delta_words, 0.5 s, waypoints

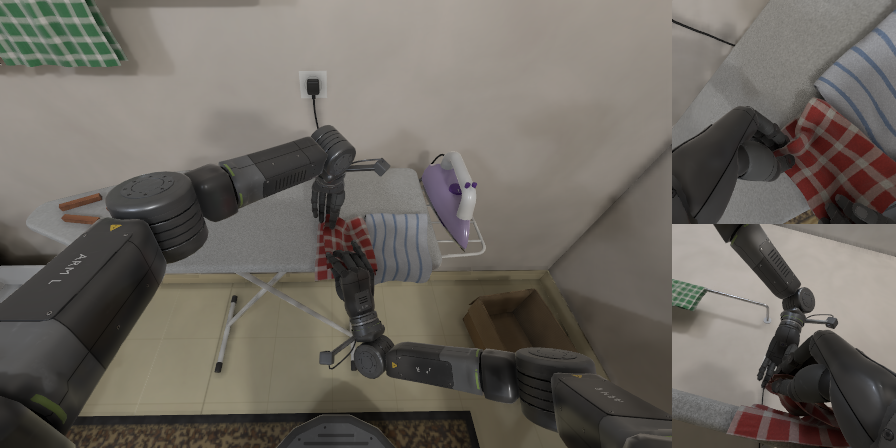R -8 561 387, -44 12 89, 10 -98 19, 0, tips 15 40 126, 22 52 126, 4 49 127, -12 47 122, -28 90 109. L -9 548 483, -9 91 -41, -2 -41 -91, 0, tips 16 -43 124, 21 -57 126, 4 -57 125, -13 -63 121, -28 -60 109. Base. Head 0 49. Camera 1484, 0 75 66, 100 0 0

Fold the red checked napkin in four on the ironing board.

R left 21 down 19 tipright 7t500512496i499491497m500495497r500501500l500500500 L left 22 down 19 near 1 tipright 2t500493498i500505498m500502500r500500500l500500500 B500500500 E500500
